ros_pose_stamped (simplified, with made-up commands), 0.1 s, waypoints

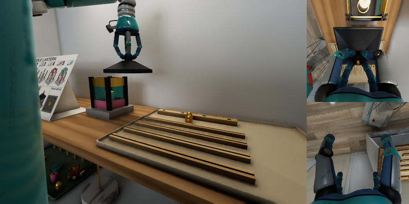R 354 -246 1051, 0 0 -100, 50 86 0, 126, tips 0 -73 123, 72 0 123, 0 72 123, -72 0 123. L 392 539 1044, 0 -1 -100, 42 91 -1, 21, tips 0 17 122, 16 0 123, 0 -17 123, -18 0 122. Base. Head 51 12. Camera 136 73 986, 61 76 -21, 78 -63 0
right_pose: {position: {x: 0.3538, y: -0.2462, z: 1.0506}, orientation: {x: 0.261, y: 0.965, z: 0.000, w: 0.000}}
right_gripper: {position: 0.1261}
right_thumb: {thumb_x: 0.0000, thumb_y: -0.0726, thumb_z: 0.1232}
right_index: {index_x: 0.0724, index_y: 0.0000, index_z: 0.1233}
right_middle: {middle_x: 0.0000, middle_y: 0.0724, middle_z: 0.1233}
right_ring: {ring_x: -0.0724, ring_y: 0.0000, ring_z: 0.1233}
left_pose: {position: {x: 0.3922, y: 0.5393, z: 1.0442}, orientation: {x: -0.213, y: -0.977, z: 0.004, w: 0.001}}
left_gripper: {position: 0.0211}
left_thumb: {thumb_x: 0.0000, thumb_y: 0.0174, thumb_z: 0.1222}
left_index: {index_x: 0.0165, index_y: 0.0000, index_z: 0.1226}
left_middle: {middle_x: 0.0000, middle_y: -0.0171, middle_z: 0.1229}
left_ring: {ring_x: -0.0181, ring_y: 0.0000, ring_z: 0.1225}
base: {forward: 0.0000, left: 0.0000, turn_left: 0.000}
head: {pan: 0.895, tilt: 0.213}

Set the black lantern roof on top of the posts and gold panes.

right_pose: {position: {x: 0.3534, y: -0.2464, z: 1.0507}, orientation: {x: 0.258, y: 0.966, z: -0.002, w: 0.000}}
left_pose: {position: {x: 0.3756, y: 0.6248, z: 1.0661}, orientation: {x: -0.196, y: -0.981, z: 0.003, w: 0.002}}
left_gripper: {position: 0.0067}
left_thumb: {thumb_x: 0.0000, thumb_y: -0.0027, thumb_z: 0.1096}
left_index: {index_x: -0.0136, index_y: -0.0010, index_z: 0.1016}
left_middle: {middle_x: 0.0000, middle_y: 0.0147, middle_z: 0.1013}
left_ring: {ring_x: 0.0119, ring_y: -0.0010, ring_z: 0.1025}
base: {forward: -0.0003, left: 0.0000, turn_left: 0.000}
head: {pan: 0.891, tilt: 0.212}
